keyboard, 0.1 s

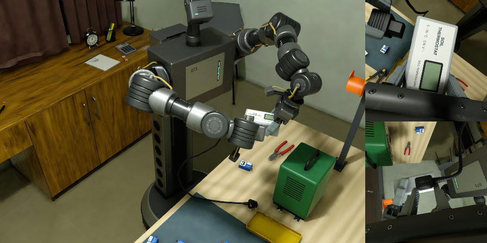R 214 748 896, 25 57 79, -95 0 30, 32. L 298 789 959, -40 91 13, 30 0 95, 70. Base. Camera 1187, 0 63 78, 100 0 0

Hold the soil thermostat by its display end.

R> d1 f3 w2 x32 L> x10
